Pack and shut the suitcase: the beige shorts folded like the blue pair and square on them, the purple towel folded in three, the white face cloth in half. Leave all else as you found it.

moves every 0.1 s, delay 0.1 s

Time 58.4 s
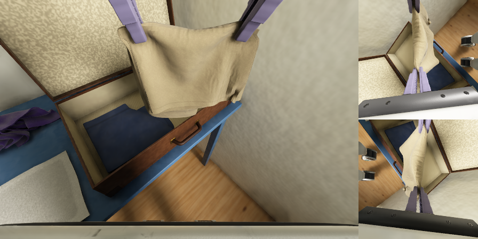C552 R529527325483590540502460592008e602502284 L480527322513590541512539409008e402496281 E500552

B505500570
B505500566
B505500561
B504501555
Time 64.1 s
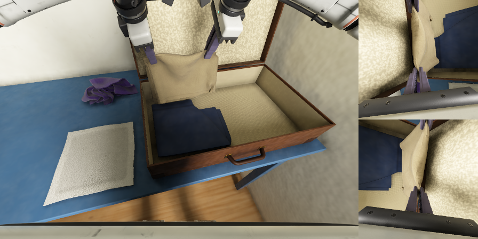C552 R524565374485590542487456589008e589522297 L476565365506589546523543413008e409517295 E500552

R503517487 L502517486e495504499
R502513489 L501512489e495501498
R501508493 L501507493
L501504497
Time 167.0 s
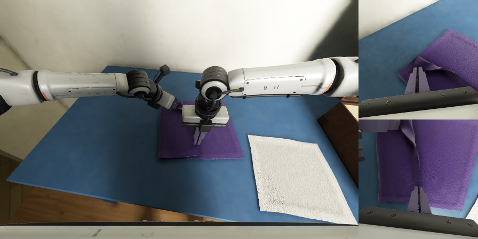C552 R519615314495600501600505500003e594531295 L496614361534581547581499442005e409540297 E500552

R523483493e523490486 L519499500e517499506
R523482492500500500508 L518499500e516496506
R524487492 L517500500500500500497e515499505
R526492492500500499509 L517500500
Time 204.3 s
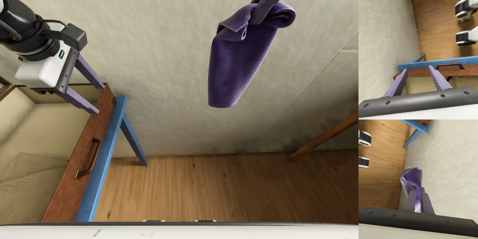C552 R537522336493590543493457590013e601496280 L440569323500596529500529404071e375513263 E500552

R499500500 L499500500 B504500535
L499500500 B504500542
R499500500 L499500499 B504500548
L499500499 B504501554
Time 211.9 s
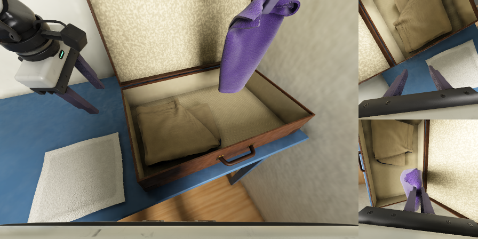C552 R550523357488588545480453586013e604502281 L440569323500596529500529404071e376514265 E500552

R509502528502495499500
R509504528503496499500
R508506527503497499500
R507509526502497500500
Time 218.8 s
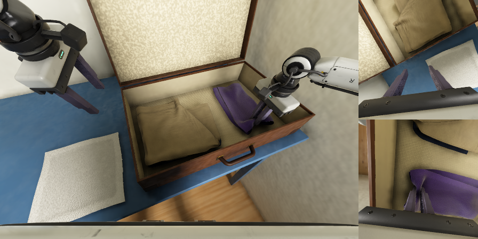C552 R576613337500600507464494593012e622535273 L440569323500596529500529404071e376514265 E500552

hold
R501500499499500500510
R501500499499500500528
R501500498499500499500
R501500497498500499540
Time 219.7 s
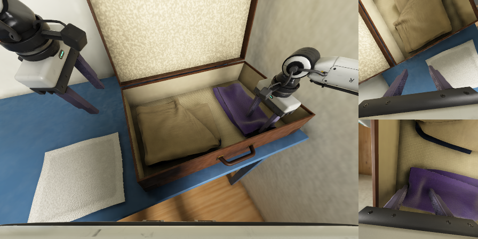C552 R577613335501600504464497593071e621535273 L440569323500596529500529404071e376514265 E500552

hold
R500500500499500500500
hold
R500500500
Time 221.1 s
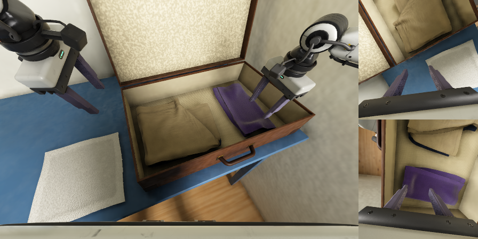C552 R573592342497599516464485592071e621529274 L440569323500596529500529404071e376514265 E500552

R485480532506499502500
R485483533506500502500e485493516
R485487532506500502500e484492516
R486491530505500502500
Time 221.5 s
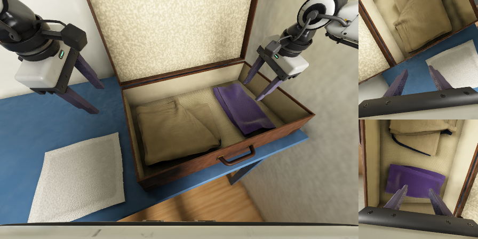C552 R566584357494597524464475590071e614526281 L440569323500596529500529404071e376514265 E500552

R489494523504500501500
R493497515
R497499507
R499500501501500501500
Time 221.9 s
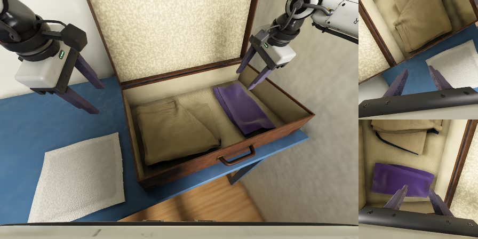C552 R562581366493596528464471589071e609525285 L440569323500596529500529404071e376514265 E500552

hold
hold
R504503507499500500492
R508507514499500500477
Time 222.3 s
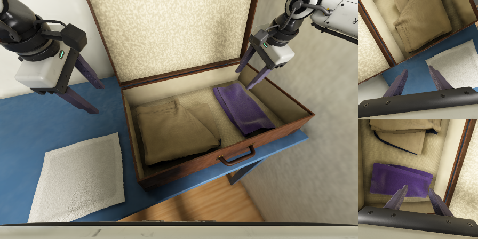C552 R562581366492595529465470589071e609525285 L440569323500596529500529404071e376514265 E500552

R511511519498500500500
R513514523498500501460
R513518523498500501500
R512520522497500501471
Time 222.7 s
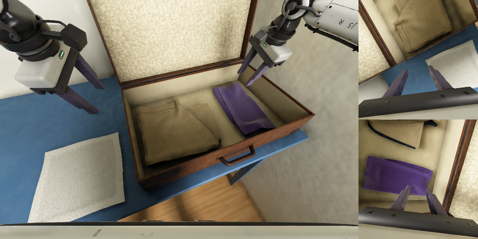C552 R567587375491596526465473590032e603528290 L440569323500596529500529404071e376514265 E500552

R510522521497500501500
R507525519498500500487
R504528515498500500500
R501530512498500500500
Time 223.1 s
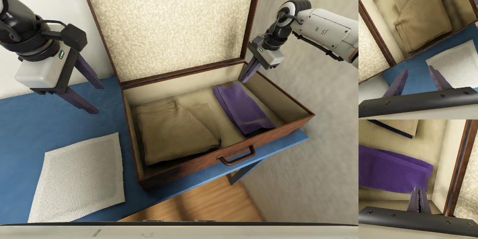C552 R571598383490597521465477591000e592534297 L440569323500596529500529404071e376514265 E500552

R499529509
R499526505
R500520503
R500513502
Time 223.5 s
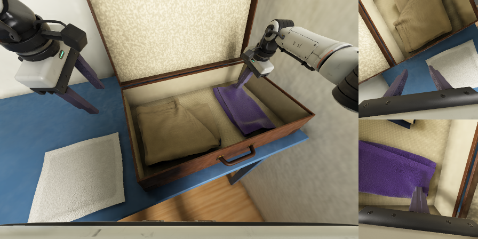C552 R571610387490598519465479591000e585539299 L440569323500596529500529404071e376514265 E500552

R499506501
R500502500
hold
hold
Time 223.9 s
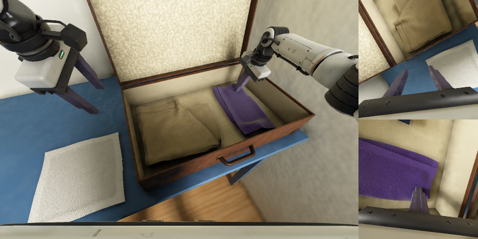C552 R571612387490598519465478591000e585540299 L440569323500596529500529404071e376514265 E500552

hold
R500501500
R500502500
R500502500
R500502500
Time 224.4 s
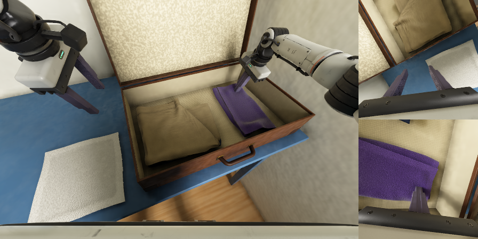C552 R571613387490598519465478591000e585541299 L440569323500596529500529404071e376514265 E500552

R500503500
hold
hold
R500501500
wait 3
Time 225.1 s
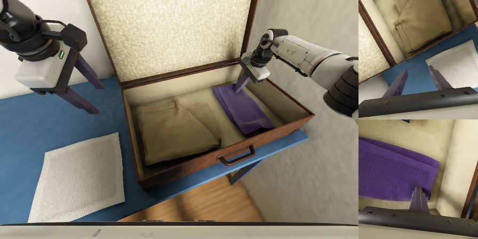C552 R571614387490598519465478591000e584541299 L440569323500596529500529404071e376514265 E500552

R500501501500500501500
R499502502501500501500
R498502503502501501500
R497501504502501501500
R497501504502500501500
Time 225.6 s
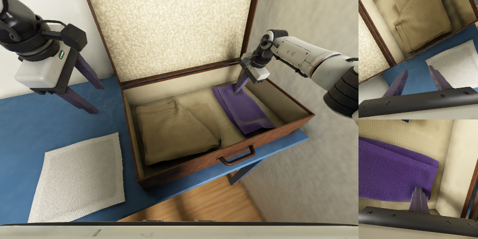C552 R570614388488597521466476591000e585541299 L440569323500596529500529404071e376514265 E500552

R496501504503500501500
R497502504503500501500
R497502504502500501500
R497502505502500501500
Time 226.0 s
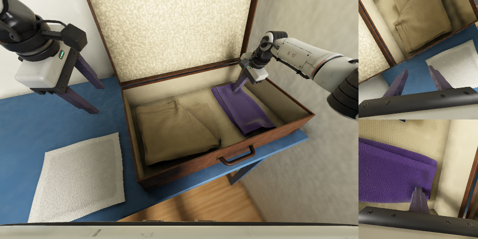C552 R569614389487596525466472590000e586542299 L440569323500596529500529404071e375514265 E500552

R497502505502500501500
R497502504502500501500
R497502503502500501500
R498502502502500501500
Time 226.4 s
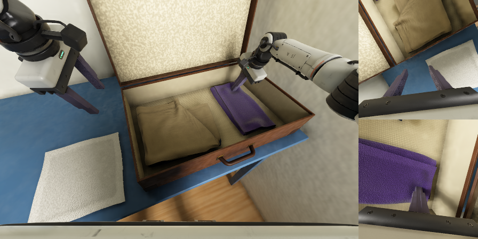C552 R568614391486595528467469589000e587542298 L440569323500596529500529404071e376514265 E500552

R499502502
hold
hold
hold
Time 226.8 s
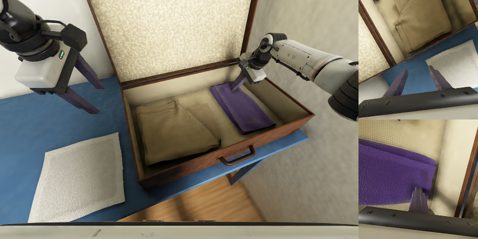C552 R568614392485595529467468589000e588543298 L440569323500596529500529404071e376514265 E500552

R500491498
R501478494500500500510
R502465489500501500507 L500500499499500499500
R501457484499501500510 L498500498498500499497
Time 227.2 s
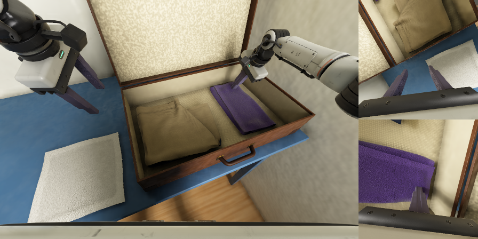C552 R568608390485595529467468589000e594538296 L440569323500596529500529404071e375514264 E500552

R494457478498502501500 L495502496498500498500
R485461473497503501506 L492503493497500497500
R478466471497503501500 L490503490496500497500
R474470470497502501506 L488504490496499498500
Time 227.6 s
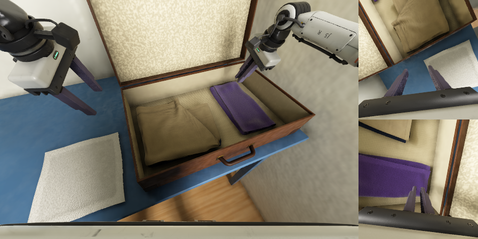C552 R564589379486595527471470591016e602529291 L437570321504597525501525403068e373516261 E500552

R470475469497502501500 L487505490497499498500
R467478469497503501506 L487505489497500498496
R465482469496503501500 L488504489496500498500
R464487468496502501505 L489503490496500498500
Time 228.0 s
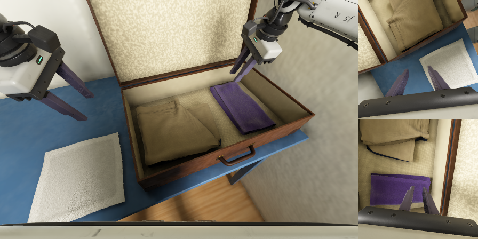C552 R550578366486596525475473593028e604524290 L431572316507598520503520402064e369520255 E500552

R463493468497503501500 L491503492497500498500
R461497468497503501503 L492503493498500498500
R460500469496503501500 L493503494498500499500
R460500470496503502504e485493508 L494502494498500499497
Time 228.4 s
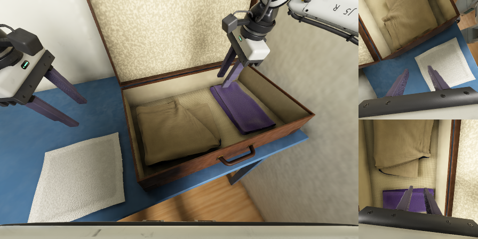C552 R533576351486597521480477595036e600522291 L427573312510598516503516401064e367522250 E500552

R459500470496503502500 L494502495498500499500
R459500470497503501503 L494502495499499499500
R459500471497503501500 L494502495499499499500
R458500472497503501503 L495501496499500499500
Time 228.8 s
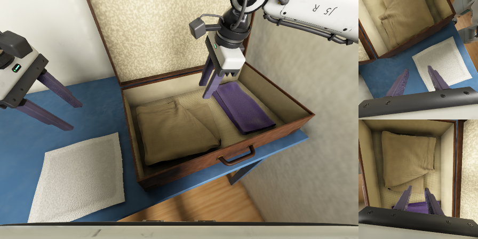C552 R515576338486598517485481597043e591519295 L425574310512598514504513401061e366524247 E500552

R458500473497504501500 L496501496498500499500
R458500473497503501503 L496502496498500499497
R457500474497503502500 L496502497499500499500
R457500475497503502504 L497501497499500499500
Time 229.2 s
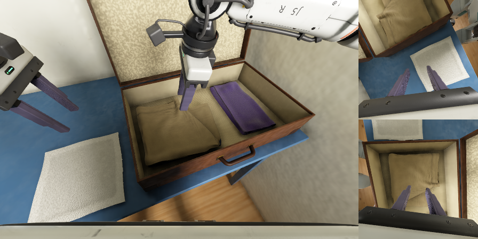C552 R497576325485598513490485598049e577517300 L423575308513598512505511401058e365525245 E500552

R457500476497503501500 L498501498498500499500
R457500476497503501500e462493503 L498501499
R458500478497502501500 L498501499499500499500
R462500481498502501503 L499500499499500499500
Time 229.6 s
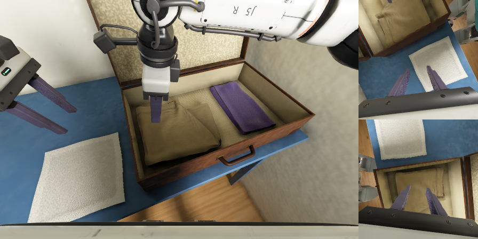C552 R477576314485598509495490599053e560515301 L422575307515598510505509401058e365525245 E500552

R472500486499502501500
R483500492499501501500
R492500496
L500500500
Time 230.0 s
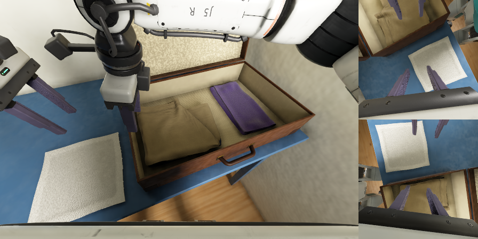C552 R466576309484598508497492600056e552515301 L422575307515598509505508400058e365525245 E500552

hold
hold
B500500504
B500500517
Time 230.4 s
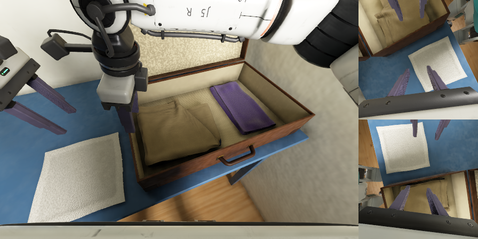C552 R466576309484598507497492600056e552515301 L421575307515598509505508400058e364525245 E500552

B500500534
R498500499 L499500499 B500500548
B500500558
L499500499 B500500563
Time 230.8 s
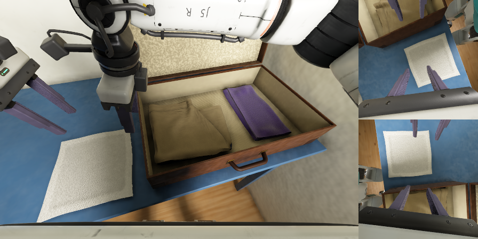C552 R466576309484598507497492600056e552515301 L421575307515598509505508400058e365525244 E500552

B500500561
B500500553
B500500541
B500500525
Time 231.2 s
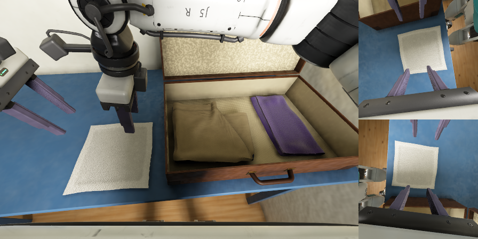C552 R466576309484598507497492600056e552515301 L421575307515598509505508400058e365526244 E500552

L501500501499500500500
R501500501
hold
hold
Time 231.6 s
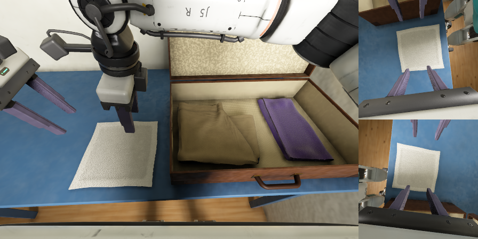C552 R466576309484598508497492600056e552515301 L421575307516598508505507400058e364525245 E500552

L500500500
hold
hold
hold
R500509499499500500500 L500509500499500500500
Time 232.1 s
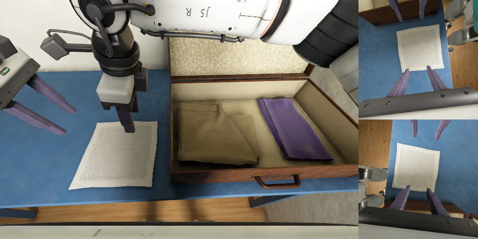C552 R466576309484598507497492600056e552515301 L421575307515598508505508400058e365525245 E500552

R501519499 L500520499
R501528499498500500500 L501529499498501501500
R501534499497500500500 L501535499498501501500
R501537499497500500500 L501538499498500500500
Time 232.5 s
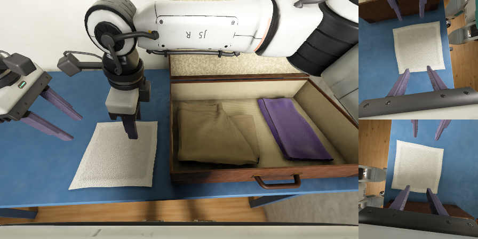C552 R467587308484599504497495600056e552521302 L422587307515599505504505400058e365528245 E500552

R501537499497500500500 L500538499497500500500
R501537499498500500500 L500537499497500501500
R501537500498500500500 L500537500498500501500
R500535500 L500535500
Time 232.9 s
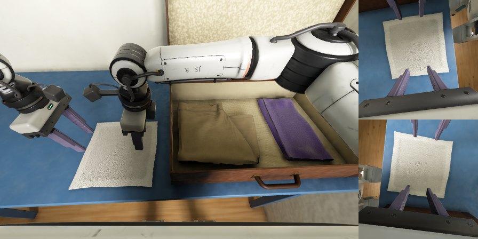C552 R467604308485599500497499600056e552531303 L422604306514599501504500400058e365531248 E500552

R499532500499499501500 L500532500e501504503
R500524499 L500523500e501501503
R501515500500500500500 L500514500
R500506500 L500507499500500500500
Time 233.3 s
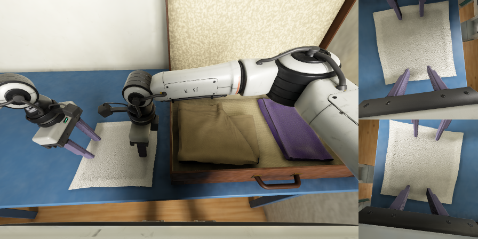C552 R467615308484599499496500600056e552537303 L422615306514599501504500400058e365532249 E500552

R500502500
L499500500
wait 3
R500501500 L500501500
R500502500 L500502500
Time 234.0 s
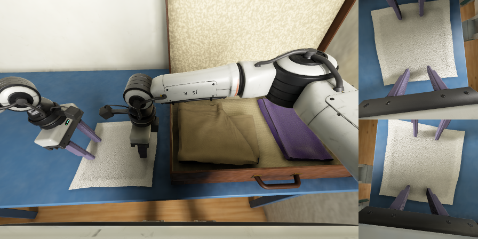C552 R467616308484599499496500600056e552537303 L422616306514599501504500400058e365533249 E500552

R500503500 L500503500
R500503500 L500504500
R500503500 L500504500
R500503500 L500503501
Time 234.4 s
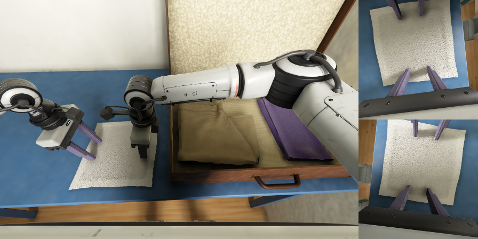C552 R467617308484599499497500600056e552538303 L422617306514599501504500400058e366533250 E500552

R500503500 L500503501500500500497
R500503500 L500504500500500500496
R500503500 L500504500500500500508
hold
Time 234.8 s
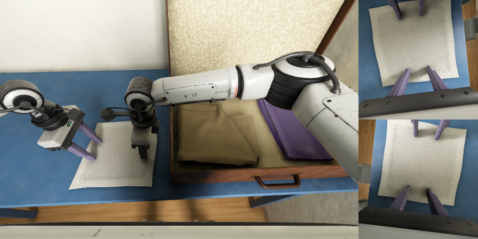C551 R467618308484599500496500600056e552538303 L422618307514599501504500400058e366533250 E500552

R500503500
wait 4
R500503500500500500492 L500504500500500500493
L500503500
L500503500499500499492
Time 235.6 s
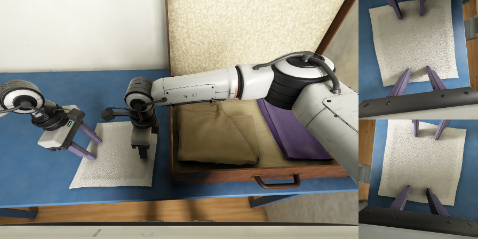C551 R467618308484599500496500600053e551538303 L422618307513599501503501400056e366533250 E500552

L500504500
hold
hold
R500503500500500500493 L500503499500500500493
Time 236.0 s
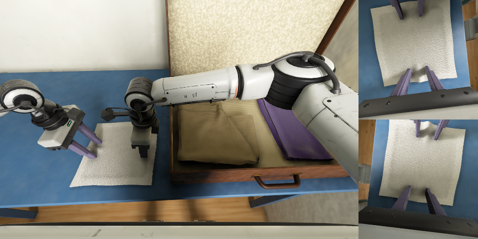C551 R467618308484599500496500600048e552538303 L422618307514599501504500400048e366533250 E500552

hold
L500504499
hold
R500503500500500500492 L500504499499500500493
hold
